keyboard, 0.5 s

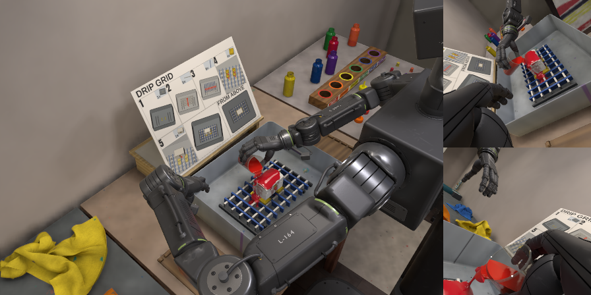R 90 934 883, -57 79 -23, -80 -60 -8, 40, tips 13 12 105, 18 64 105, 3 65 105, -11 64 102, -23 74 92. L -70 858 662, 0 100 0, -49 0 -87, 81, tips 12 21 98, 18 -99 98, 3 -99 99, -10 -100 96, -24 -97 79. Base. Camera 1060, 0 70 71, 100 0 0

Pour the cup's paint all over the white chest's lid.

R> d20 r2 w21 i3 j2 x15
